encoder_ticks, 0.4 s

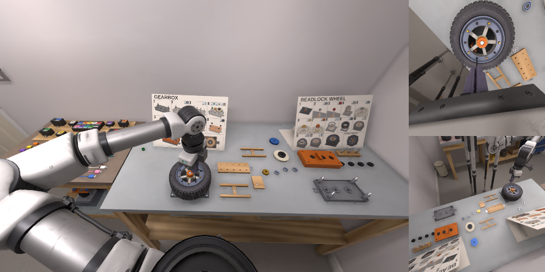R joints -75 105 81 133 73 86 -123, 577 36 170, -1 0 -100, 90 -43 0, 2. Torso joints 689. Base. Head 0 42. Camera 253 0 627, 74 0 -67, 0 -100 0
1191,3244,2970,3564,2874,3028,650,2,689,0,0,2048,2049,2525

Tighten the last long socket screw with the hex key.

1194,3224,2958,3563,2880,3053,836,0,689,0,0,2048,2049,2525
